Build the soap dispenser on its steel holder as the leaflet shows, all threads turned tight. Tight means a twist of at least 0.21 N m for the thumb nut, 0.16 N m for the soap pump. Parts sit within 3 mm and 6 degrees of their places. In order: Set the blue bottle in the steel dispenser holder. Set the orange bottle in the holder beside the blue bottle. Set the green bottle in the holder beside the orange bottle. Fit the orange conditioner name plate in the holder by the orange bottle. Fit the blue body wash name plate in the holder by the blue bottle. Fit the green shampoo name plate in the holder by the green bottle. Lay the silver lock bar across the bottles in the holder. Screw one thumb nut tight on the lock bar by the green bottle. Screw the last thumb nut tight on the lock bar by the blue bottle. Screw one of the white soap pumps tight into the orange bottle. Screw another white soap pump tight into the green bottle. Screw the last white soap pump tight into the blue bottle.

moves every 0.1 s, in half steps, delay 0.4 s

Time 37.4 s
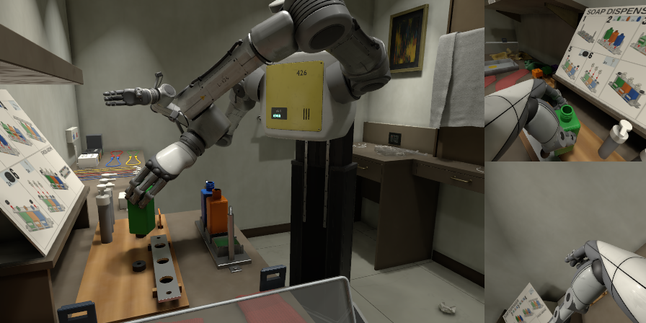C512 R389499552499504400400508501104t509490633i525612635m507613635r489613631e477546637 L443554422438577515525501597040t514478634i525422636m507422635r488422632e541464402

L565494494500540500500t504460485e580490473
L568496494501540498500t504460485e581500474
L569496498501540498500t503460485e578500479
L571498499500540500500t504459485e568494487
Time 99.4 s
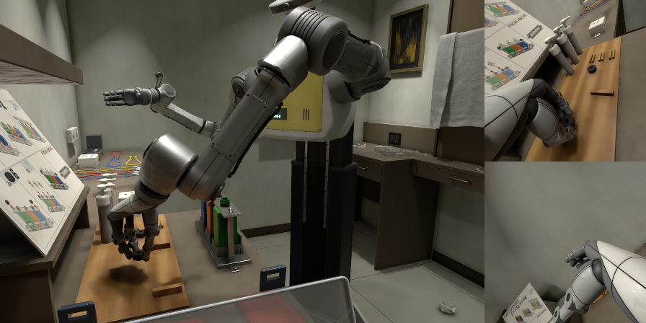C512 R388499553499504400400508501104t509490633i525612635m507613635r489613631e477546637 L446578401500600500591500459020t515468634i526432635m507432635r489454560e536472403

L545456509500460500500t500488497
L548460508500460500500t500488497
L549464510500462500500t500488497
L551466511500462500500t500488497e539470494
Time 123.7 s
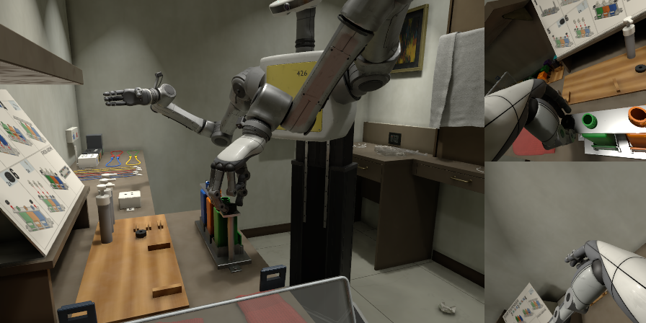C512 R388499553499504400400508501104t509490633i525612635m507613635r489613631e477546637 L493558412500600500571500571030t515472634i525426636m507426635r489457571e568448396

L507500498502608501500t503468487i498515494m499516492r500500497
L505498497500614503500t505458480i497520492m499521490
L501498498502614501500t505461481r500500497
L501496498502612501500t504461481i497520492m499521490r500500497
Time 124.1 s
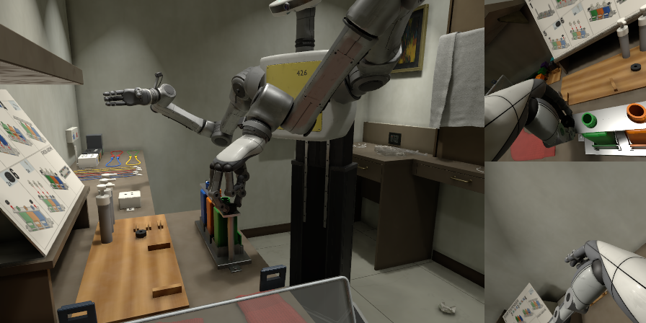C512 R388499553499504400400508501104t509490633i525612635m507613635r489613631e477546637 L492558412501600500583499555023t515470634i525431635m507430636r489457571e579455391

L501496498502612501500t504463483i497519493m499520491r500500497e439476517
L500496500502612501500t503466485i497516494m500518492r500500497e437508507
L500496500500612500500t503469487i498512496m501514494r500499497e441542495
L500496500501614498500t502473489i498511496m501512494r500499497e444568490
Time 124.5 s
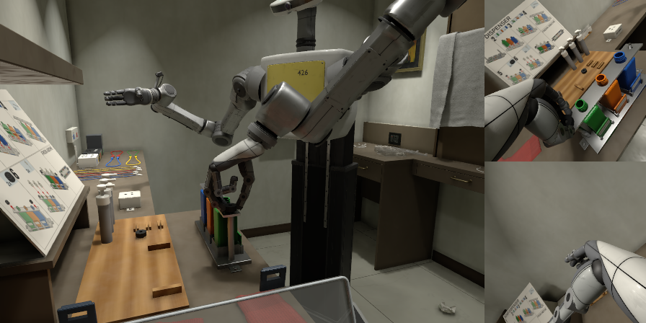C512 R389499553499504400400508501104t509490633i525612635m507613635r489613631e477546637 L493558411500600500598499479018t516466633i525433634m506431635r489457568e581451392

L500498500500614497500t501476491i499509497m501511495r500499497e433568496
L500498500500612497500t501479493i498508498m501510496r500499498
L500498503498612499500t500481494m501509496
L502500504498614499500t500482494i498511496r500498499
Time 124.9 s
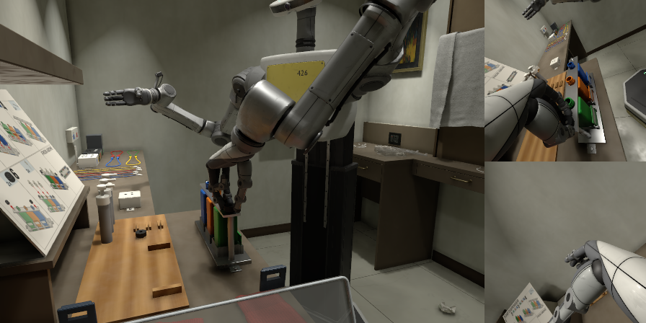C512 R389499552499504400400508501104t509490633i525612635m507613635r489613631e477546637 L493558411499600500562501421017t516467634i525434634m506432635r489456564e573453393

L503502503497614497500t500483494e400506545
L502500501497614497500t500483494i498509497m500508496
L502498501497614497500t500479493i497510497m500510496
L502498501498614499500t501474490i497512496m500512495
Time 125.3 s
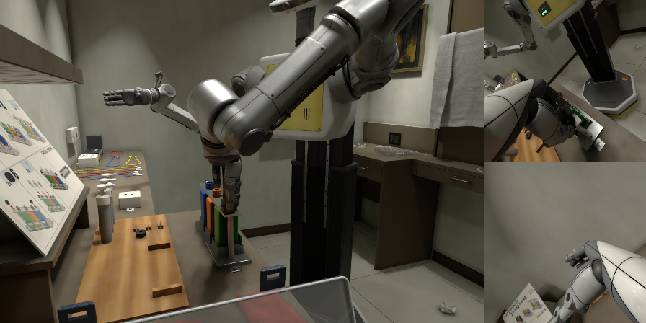C512 R388499552499504400400508501104t509490633i525612635m507613635r489613631e477546637 L493558411499600501477501403018t516467634i526432635m506432635r489455561e554464395

L503498503498612499500t502471489i497515495m500514494e443472546
L503498503498612499500t502471489
L503498503497612497500t501471489
L502498501498614499500t501472489i498514495m500513494
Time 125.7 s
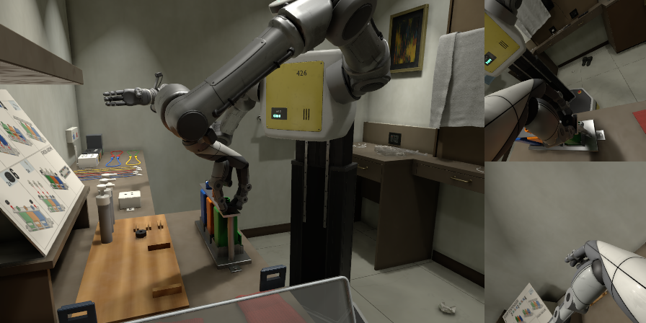C512 R388499553499504400400508501104t509490633i525612635m507613635r489613631e477546637 L492558411499600501414500449018t516467633i526433635m506432635r489453560e539463404

L502498501498614499500t501475490i498513495m500512494e488452529
L503498503500614500500t500477492i498512496m500511495
L503498500499612502500t500478492
L503498500500604500500t500479492i497511496e517456511
